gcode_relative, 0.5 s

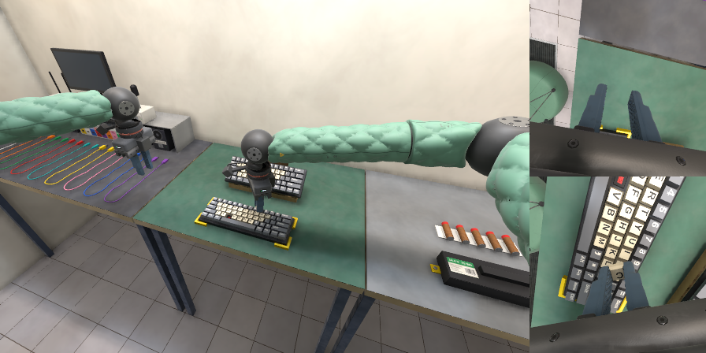R 660 121 76, 0 0 -100, 91 41 0, 16. L 690 500 153, 0 0 -100, 99 -16 0, 28. Camera 149 20 580, 79 13 -60, 16 -99 0

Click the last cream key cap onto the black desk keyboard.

T1 G91 G1 X-6.9 Y41.0 Z-2.0 A-0.3 B-0.2 C20.9 S0.0
